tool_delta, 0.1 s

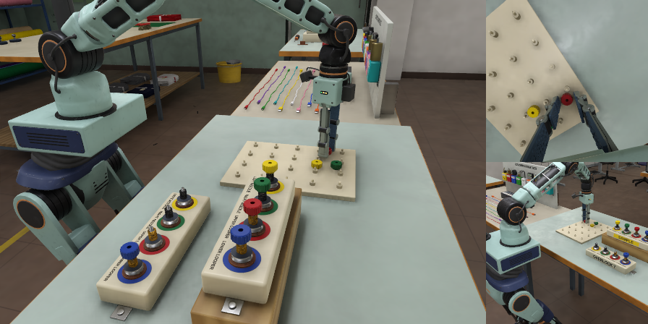R 204 380 819, 0 100 0, 57 0 82, 34. Base. Camera 1277, -2 46 89, 100 3 0

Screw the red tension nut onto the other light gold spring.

R500500500500500500466 B500500500
